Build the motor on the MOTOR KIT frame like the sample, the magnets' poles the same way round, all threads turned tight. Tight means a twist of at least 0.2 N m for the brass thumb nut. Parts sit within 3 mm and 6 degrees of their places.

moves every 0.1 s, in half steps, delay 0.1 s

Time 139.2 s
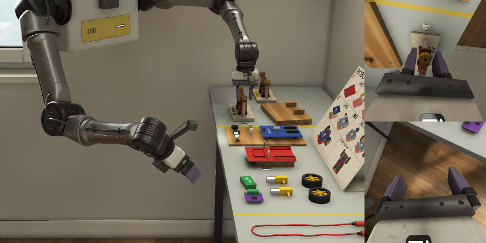C521 R501667597550574545562505422094e412639624 L556664752500600500400500502037e535579821

L500500500500500500464
hold
hold
hold
hold
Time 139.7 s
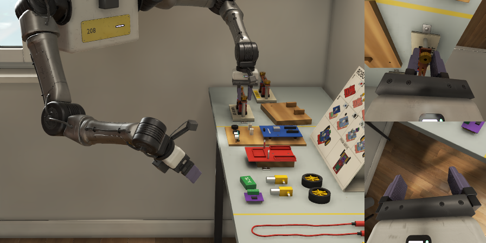C521 R501667597550574545562505422094e412639624 L556664752500600500400500502026e535579821

hold
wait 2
L500500500500544500500
L500500500500588500500
L500500500500606500500
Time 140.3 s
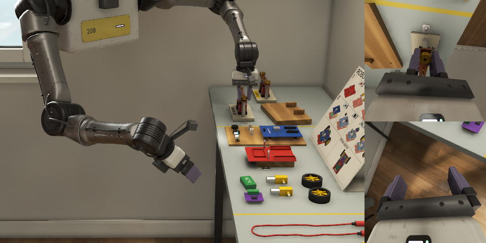C521 R501667597550574545562505422094e412639624 L556664752500600500401500514025e535579821

L500500500500606500500
L500500500500606500500
L500500500500608500500
L500500500500608500500
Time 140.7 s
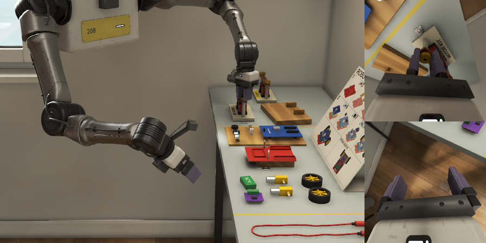C521 R501667597550574545562505422094e412639624 L556664752500600500431500573025e535579821

L500500500500608500500
L500500500500606500500
L500500500500606500500
L500500500500606500500e503494497
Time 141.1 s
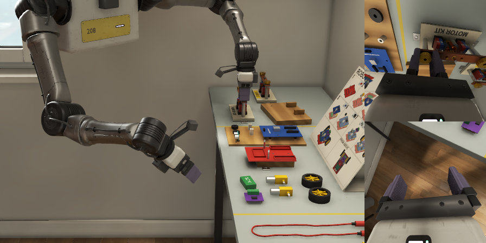C521 R501667597550574545562505422094e412639624 L556664752500600500512500599025e535579821

L500500500500608500500
L500500500500608500500
L500500500500608500500
L500500500500606500500
